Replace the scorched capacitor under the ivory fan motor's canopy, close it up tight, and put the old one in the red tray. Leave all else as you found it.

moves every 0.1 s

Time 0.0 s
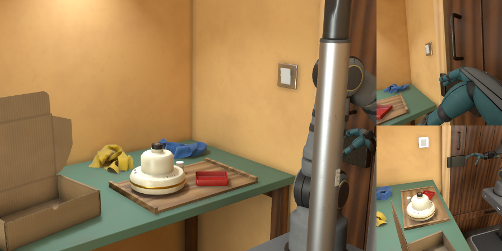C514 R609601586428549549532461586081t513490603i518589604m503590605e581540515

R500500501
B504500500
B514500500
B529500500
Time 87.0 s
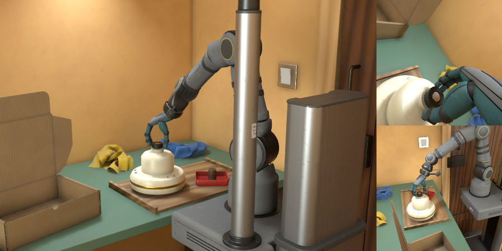C514 R476614637501600499413501549046t513510605i520568605m505569606e533530567

R499499501500435501500
R500499501500431501500
R500500501500430501500e469526543
R501500501500430500500
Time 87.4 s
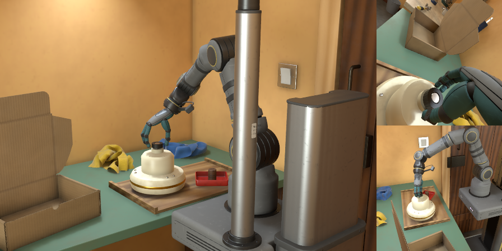C514 R476614637500600501404500472046t513510605i520568605m505569606e525536580

R501500500499430500500
R501500500499431500500
R501501500499436499500
R501501500500442499500t500503500i500498500m501498500
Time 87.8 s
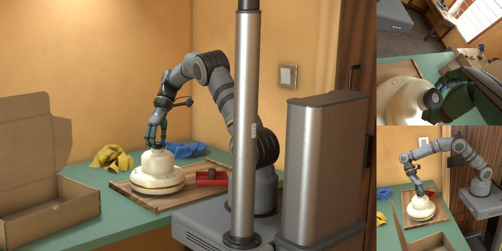C514 R476614637499600500456500410046t513510605i520568605m505569606e516548593

R501500500500452499500t500506500i500493500m501492500
R501499500500461500500t500506500i500489500m500489500
R500500500500475500500t500505500i500495500m500494500
R500500500500487500500t500505500i500496500m500499500
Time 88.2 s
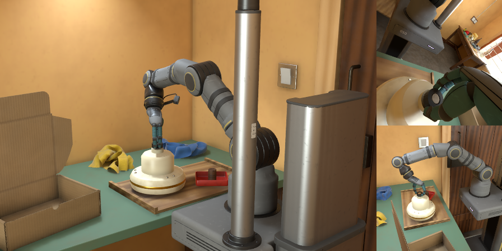C514 R476614637500600500502500400033t513515605i520561605m505561606e511555597

Rt500505500i500500499
Rt500514497i499492498m500492497
Rt502529489i498484495m499483493
Rt502529489
Rt502527491i498485497m500484495
Rt502525492i498486497m500485495
R501499500t502523493i499488497m500487496
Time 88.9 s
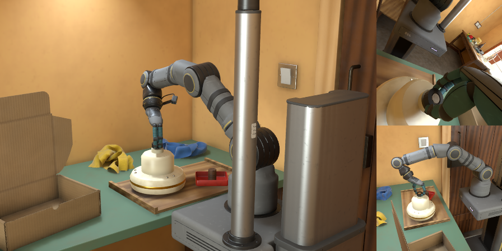C514 R476614637500600500509500400028t513518605i520558605m505559605e510555597

Rt501519494i499490497m500489496
Rt501514497i499493499m500492498
Rt501510498i499495499m501494498
hold
Rt500510498i499495499
R501499501500504500500t500513497i499494499m500493498
R501499501500514500500t501518496i499491498m500490497
R501500501500526500500t501519495e507489494
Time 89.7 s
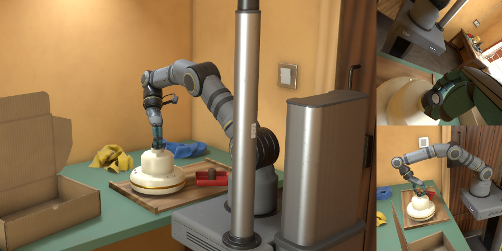C514 R476614637500600500504500400029t512518604i520559605m506559606e511554597

R501500501500539500500t502520494i498490497m499489496
R501499501500547500500t503520495
R501499501500551500500
R501499501500552500500t504521494m500488496
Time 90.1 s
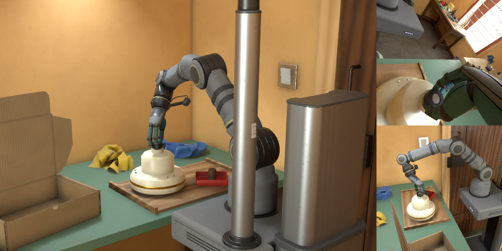C514 R476614637500600500455500411028t512518604i520559605m505559605e516547593

R501499501500552500500
R501499501500553500500
R502499501500553500500i499489497
R502499501500553500500t502521494i499488497
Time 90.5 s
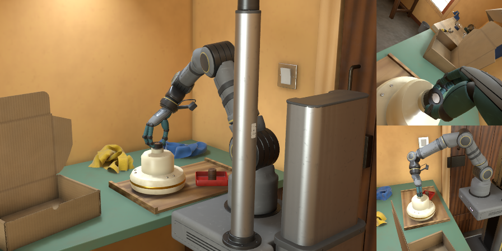C514 R476614637500600500415500448028t513519604i520559605m505559606e523538584

R502499500500552500500
R502500500500552500500
R502500500500552500500
R502500500500552500500t503519495i498489497
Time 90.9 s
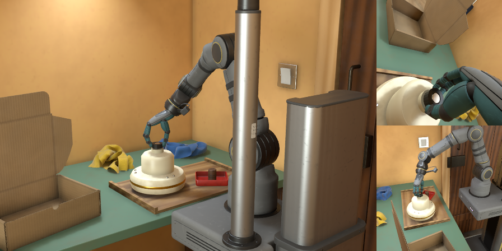C514 R476614637500600499401500515028t513519604i521559605m505560606e530532572

R502500500500549499500
R503500500500546499500t503518495
R503500500500541500500m500488496
R502500500501536500500
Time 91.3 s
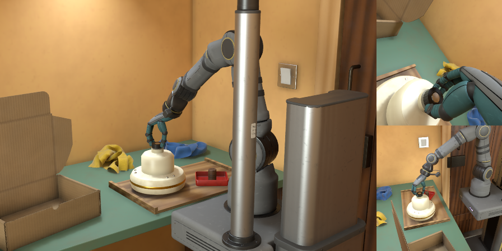C514 R476614637501600499425501566028t514519604i521560605m505560606e535529565

R502500499501533500500t501519495i497487497m500487496
R501500499500533500500t500520494m500487495
R501500499500535500500
R501500500500537500500
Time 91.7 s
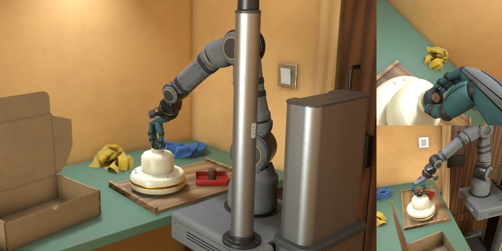C514 R476614637500600499456500590028t514520604i520560605m505560606e535529563

R501500500500541499500
R502500500500546499500e473505499
R501500500500550499500
R501500500501552499500
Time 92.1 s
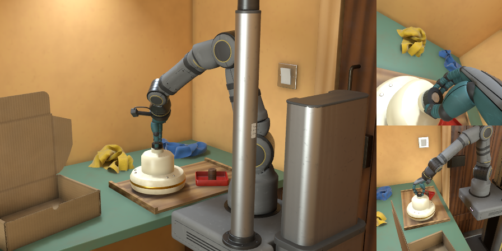C514 R476614637499600499507501600028t514519604i520560605m506560605e527531563

R502500500500553499500
R502500500500553499500
R501500500500552500500
R501500500500552500500t500520495i498488497m499489497
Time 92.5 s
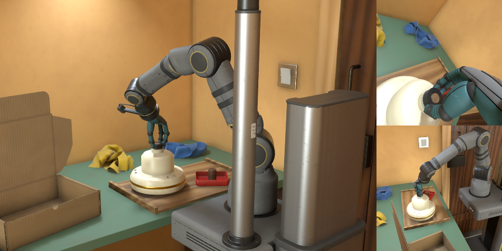C514 R476614637500600500565500576028t514518604i520559605m506559605e513536564

R501500500500552500500
R501500500499552500500
R501500500499551500500t500519495i499490498m500491497
R501500500499551500500t500517496i499491498
